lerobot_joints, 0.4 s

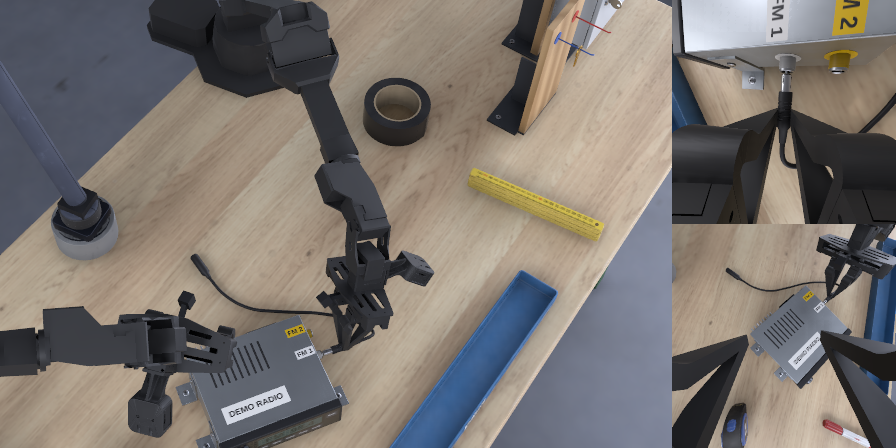R joints 36 -10 109 28 59 107, 322 -182 213, 7 54 -84, 98 11 16, 66. L joints 46 50 49 16 61 85, 466 -21 44, 7 -42 -90, -69 63 -35, 10. Camera 708 -735 1481, -20 52 -83, 91 41 4
{"right_j1.pos": 35.7, "right_j2.pos": -9.7, "right_j3.pos": 109.4, "right_j4.pos": 27.7, "right_j5.pos": 59.1, "right_j6.pos": 106.8, "right_grip.pos": 100, "left_j1.pos": 45.9, "left_j2.pos": 49.8, "left_j3.pos": 49.5, "left_j4.pos": 16.3, "left_j5.pos": 60.7, "left_j6.pos": 85.3, "left_grip.pos": 16}

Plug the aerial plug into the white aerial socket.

{"right_j1.pos": 35.7, "right_j2.pos": -9.7, "right_j3.pos": 109.4, "right_j4.pos": 27.7, "right_j5.pos": 59.1, "right_j6.pos": 106.8, "right_grip.pos": 100, "left_j1.pos": 46.3, "left_j2.pos": 49.8, "left_j3.pos": 49.5, "left_j4.pos": 16.1, "left_j5.pos": 60.6, "left_j6.pos": 85.8, "left_grip.pos": 1}
